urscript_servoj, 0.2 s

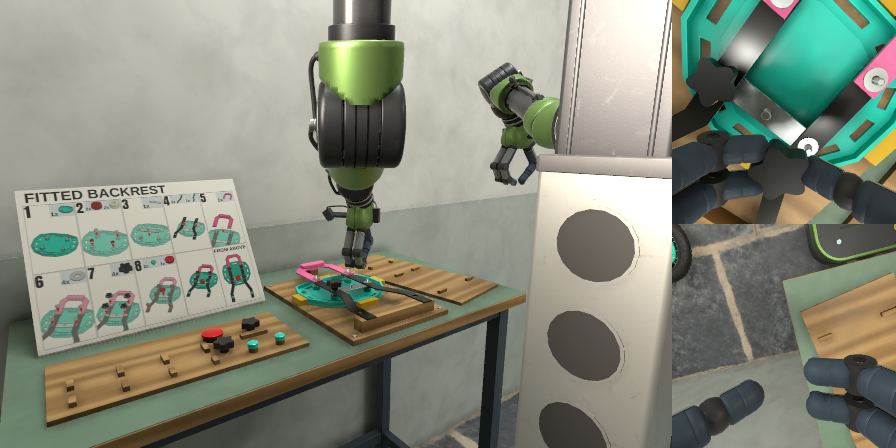R joints 29 -15 128 -37 -95 -120, 307 -426 251, 0 -1 -100, 15 99 0, 23, tips 0 -20 129, 12 20 131, -12 20 131. L joints -35 2 84 17 -49 152, 434 -57 81, -1 1 -100, 56 -83 -2, 17, tips 0 17 129, 12 -17 130, -12 -17 131. Torso joints 825. Base. Camera -286 511 355, 80 -56 -19, -57 -82 0
servoj([0.5143, -0.2572, 2.2339, -0.6502, -1.6574, -2.1007]) # right
rq_move(208) # right
set_thumb([0.000, -0.020, 0.129]) # right
set_index([0.012, 0.020, 0.131]) # right
set_middle([-0.012, 0.020, 0.131]) # right
servoj([-0.6120, 0.0271, 1.4581, 0.3021, -0.8597, 2.6525]) # left
rq_move(220) # left
set_thumb([0.000, 0.017, 0.129]) # left
set_index([0.012, -0.017, 0.130]) # left
set_middle([-0.012, -0.017, 0.131]) # left
set_torso([0.825])
set_base([0.000, 0.000, 0.0000])

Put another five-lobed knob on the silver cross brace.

set_index([0.012, 0.019, 0.131]) # right
set_middle([-0.012, 0.019, 0.131]) # right
servoj([-0.6778, 0.0698, 1.3941, 0.1627, -0.7801, 2.8895]) # left
rq_move(249) # left
set_thumb([0.000, 0.010, 0.126]) # left
set_index([0.012, -0.012, 0.128]) # left
set_middle([-0.012, -0.012, 0.128]) # left
set_base([0.000, 0.000, -0.0001])
